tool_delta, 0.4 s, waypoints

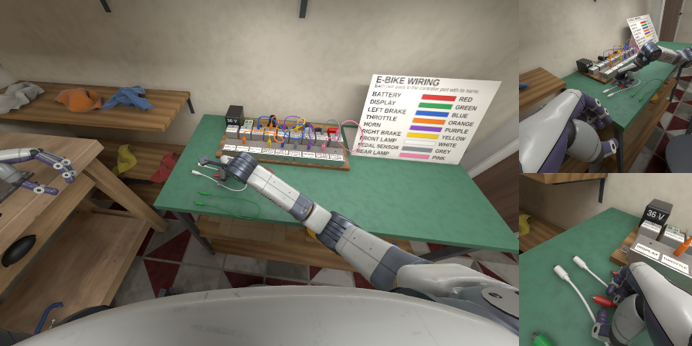R -155 539 401, -44 90 -4, -9 0 100, 13, tips 18 27 107, 17 67 108, 6 43 74, -10 40 66, -21 39 59. L -495 355 241, 50 84 -22, -61 15 -78, 24, tips 15 -28 124, 21 -66 125, 4 -66 125, -12 -67 122, -27 -69 109. Base. Camera 538, 0 79 61, 100 0 0

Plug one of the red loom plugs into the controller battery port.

R498500503500500500499t499501499i500501500m500500500r500500500l500500500 L500500500500500500499t500500500i500500499m500501500r500500500l500500500 B500500500
